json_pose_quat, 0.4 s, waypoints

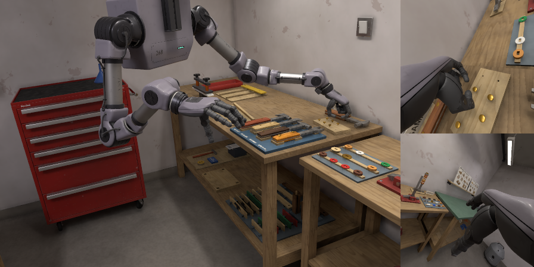R 494 -250 276, 53 18 -83, 82 13 56, 96, tips 15 -12 123, 26 105 124, 5 106 125, -16 106 122, -40 102 103. L 558 589 51, 0 -1 -100, -96 -28 0, 10, tips 16 -29 108, 22 -64 110, 5 -43 74, -11 -40 66, -27 -37 59. Base. Camera 987 -949 606, -60 71 -36, 78 61 -8
{"right": {"position": [0.494, -0.250, 0.276], "rotation": [0.155, 0.610, 0.735, 0.251], "gripper": 0.096, "thumb": [0.015, -0.012, 0.123], "index": [0.026, 0.105, 0.124], "middle": [0.005, 0.106, 0.125], "ring": [-0.016, 0.106, 0.122], "little": [-0.040, 0.102, 0.103]}, "left": {"position": [0.558, 0.589, 0.051], "rotation": [0.003, 0.799, -0.601, 0.002], "gripper": 0.010, "thumb": [0.016, -0.029, 0.108], "index": [0.022, -0.064, 0.110], "middle": [0.005, -0.043, 0.074], "ring": [-0.011, -0.040, 0.066], "little": [-0.027, -0.037, 0.059]}, "base": [0.000, 0.000, 0.000]}

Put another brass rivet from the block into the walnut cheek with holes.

{"right": {"rotation": [0.155, 0.610, 0.736, 0.250]}, "left": {"position": [0.561, 0.586, 0.018], "rotation": [-0.001, 0.799, -0.601, 0.000], "index": [0.023, -0.064, 0.110], "ring": [-0.012, -0.040, 0.065]}}
